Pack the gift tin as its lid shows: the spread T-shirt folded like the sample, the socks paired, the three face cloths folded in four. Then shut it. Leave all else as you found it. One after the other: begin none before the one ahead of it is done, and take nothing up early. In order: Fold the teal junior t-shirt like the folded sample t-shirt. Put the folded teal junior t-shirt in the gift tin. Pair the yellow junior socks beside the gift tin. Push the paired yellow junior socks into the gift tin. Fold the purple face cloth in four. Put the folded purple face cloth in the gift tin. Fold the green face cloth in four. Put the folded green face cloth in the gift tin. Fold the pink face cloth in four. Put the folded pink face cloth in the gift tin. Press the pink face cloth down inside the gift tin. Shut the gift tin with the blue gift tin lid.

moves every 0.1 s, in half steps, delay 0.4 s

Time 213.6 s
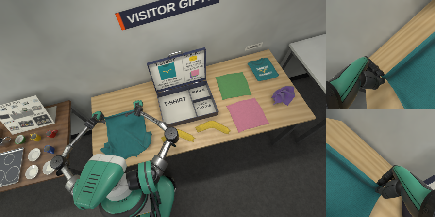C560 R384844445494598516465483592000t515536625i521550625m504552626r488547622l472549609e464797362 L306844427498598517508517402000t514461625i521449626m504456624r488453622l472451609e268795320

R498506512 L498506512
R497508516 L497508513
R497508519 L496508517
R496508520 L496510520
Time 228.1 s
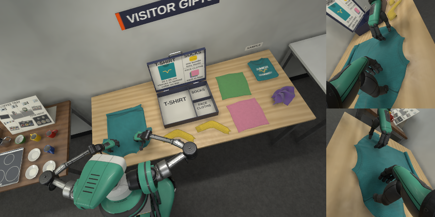C560 R392855372500600500405500530046t515516625i521577626m504577625r488578621l472580609e494797334 L339855360500600500427500432047t515484624i521422625m504423625r488422622l473420609e254797294

R500508500 L501510498
hold
L500504500500502500500t499499500i501500500
Rt501500500 L500504500
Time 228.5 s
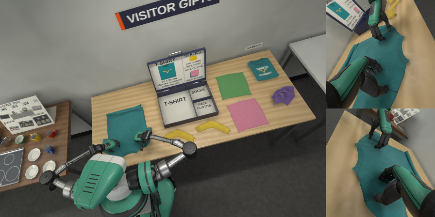C560 R392858372500600500405500530046t515516625i521577626m504577625r488578621l472580609e494797335 L339858360500600500427500432047t515484624i521422625m504423625r488422622l473420609e254798295

hold
hold
R501504498 L500504497
R502504494m500501501 L501504496
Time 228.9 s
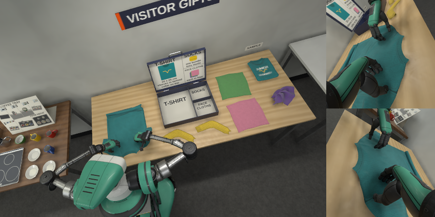C560 R392858372500600500405500530046t515516624i521577626m504577625r488578621l472580609e494797335 L339858360500600500426500432046t515484624i521423625m504423625r488422622l473420609e254798294

R502504491 L502504491t500498501i500501500m499499501
R503504487 L503504487
R504504485i501500499 L503504484
R504504483 L504504483t502500500
R504504483t502500500m501500500 L504504483m501500500
R504504483 L504504483t503502500
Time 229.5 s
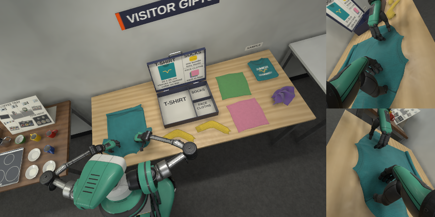C560 R392858371500600500405499530046t514516624i521577626m504578626r488578621l472580609e494797334 L339858359500600501426500432045t513483625i521423625m504422625r488422622l473420609e253798294

R503504484i499500501 L503504481
R503504484 L503504481t503502500
R504504483t501499500 L503504484t502502500i499500500
R504504483 L504504483
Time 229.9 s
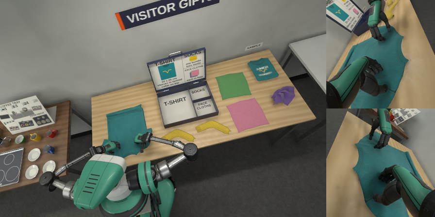C560 R393858368499600501405499530046t515517624i522577625m504578626r488578621l472580609e496797332 L340858356500600501426500432044t514482625i521423625m504422626r488422622l473420609e253798292

R504504483t501498500 L504504483t502502500
R504504483m499500500 L504504483m500501500
R504504485i501499500 L503504484t501502500
R503504487 L502504486i501500500m500501499
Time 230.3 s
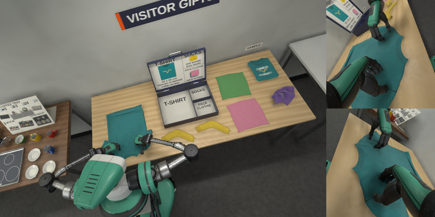C560 R394858365499600500405499530046t515517624i521578626m505578625r488578621l472580609e497797330 L341858353500600501426500433045t515483624i521423625m504422626r488422622l473420609e253798290

R503504490m500499500 L501504490
L501504493
R501504496 Lt501501500
L501504496m500500501
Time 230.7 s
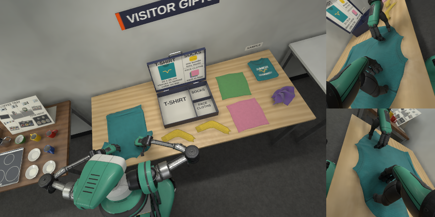C560 R395858362499600500405499530047t515516624i521578626m504578625r488578621l472580609e498797328 L341858350500600501426500433046t516484624i520423625m504423625r488422622l473420609e252799289

hold
Rt501499501 Lt501500500
Rm501500500 Lm500499500
R500500500t501495501i500504500m501504500r500504500l500504500 L500500497t501504500i500495500m500495500r500496500l500496500
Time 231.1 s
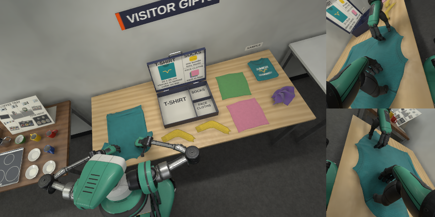C560 R395858361499600500405499530046t515516624i521577626m504577625r488578621l472580609e498797327 L341858349500600500426500433046t515484624i521423625m504423625r488422622l473420609e252799289

R499488502t501494500i500505499m501505499 L498488499t500505500m500494500
R499474504t501494500m500505500 L499474502t500505500i500495500m500495500
R496458505t500498499i500502500m500502500 L497458503t500502500i500499500m500498500e498478499
R493450505t499501500i500500501 L494448508500498500500t499500500m500501500
R489448504500498500500t499502500 L488446514500490500500i500501500
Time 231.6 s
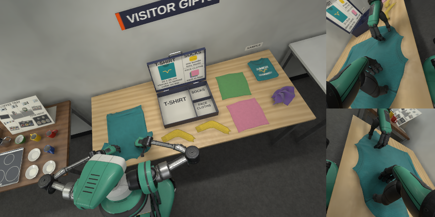C560 R395857361500600500405500530053t516513625i521580625m505580625r488581621l472583610e498797327 L341857349500600500426500433053t516487624i521419625m504419625r488419622l472417609e252798288

R483452502m499499500 L482450522500484500500t500499500
R473456498 L474454531500480500500t500499500
R464456499500498500500 L468456541500476500500
R456460497e470482548 L463456550500476500500
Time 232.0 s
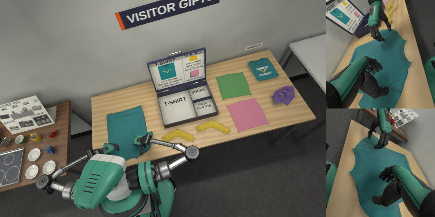C560 R393847362500600500404500530056t515512625i521582626m505582625r488582621l472583610e497796329 L340847351500600500428500430055t515489624i521418625m504418625r488418622l473416609e252794288

R451464496500498500500 L461460556500476500500
R448468493500498500500 L460466560500476500500
R444474492 L462472562500476500500
R444480492500498500500 L463478563500476500500
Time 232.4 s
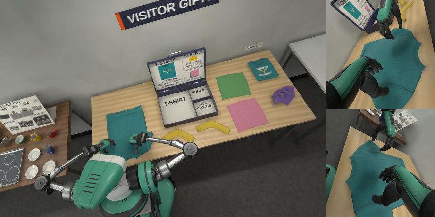C560 R386838362500600500404500528054t515512625i521581626m504581625r488582621l472583610e493793337 L334838359500600500440500420055t515488624i521418625m504418625r488418622l473416609e252792288

R445486494 L467484564500478500500e508488528
R447492495500498500500 L474492562502480501500
R447498495 L480496561504480501500
R448500493500498503500 L481500560506482499500
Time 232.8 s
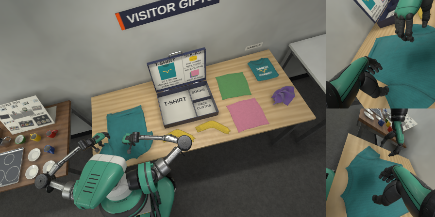C560 R375833360500600500404500527054t515512625i521581626m504581625r488582621l472583610e483790348 L325831372501600500456500410054t515488624i521418625m504418625r488418622l473416609e253790292

R447500495500498503500 L481500560506482499500
R445500494e446490530 L481500560506482499500
R444500495500498500500e444488529 L482500563506482499500
R443498494500496500500e441490527 L482500566506484499500
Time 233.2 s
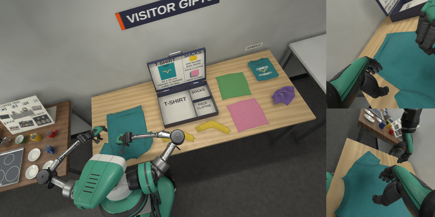C560 R364832359500600500403500526054t515512625i521581626m504581625r488582621l472583610e473789357 L320830385500600501469501405054t515488624i521418625m504419625r488418622l473416609e255789299

R441498495 L482500566506484499500
R440498494502498501500 L482500566506482499500
R438500493 L483500567506482499500
R438500493502498501500 L484498570506482499500e526494540
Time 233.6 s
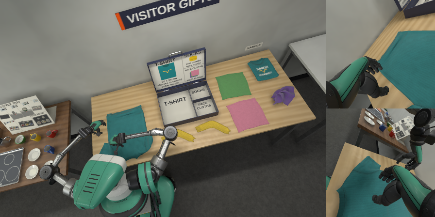C560 R352832358501600500403501524054t515512625i521581626m504581625r488582621l472583610e460787363 L316831399501600505481505402054t515488624i521418625m504419625r488418622l473416609e259789306

R440500494 L485498568506484499500e528492539
R447498495499498502500 L487498559504486501500
R455498494 L489498548503488500500
R467498496 L492498535503490500500
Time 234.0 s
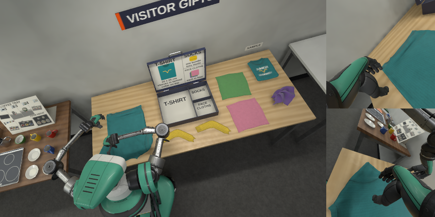C560 R339832356501600500403501523054t515512625i521581626m504581625r488582621l472583610e447786367 L312831413500600507494507400054t515488624i521418625m504419625r488418622l473416609e264788314

R477500496502500501500e479492501 L495500525503494500500
L498500512
hold
hold
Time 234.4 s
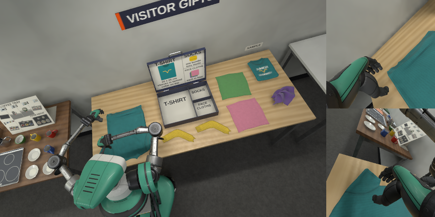C560 R329832355500600500402501522054t515512625i521581626m504581625r488582621l472583610e437786369 L310831424500600509503509400054t515488624i521418625m504419625r488418622l473416609e269788321

hold
R491504498 L498504506500498500500
R481510495500502500500 L495512512498496499500
R472518493 L495520519496496499500
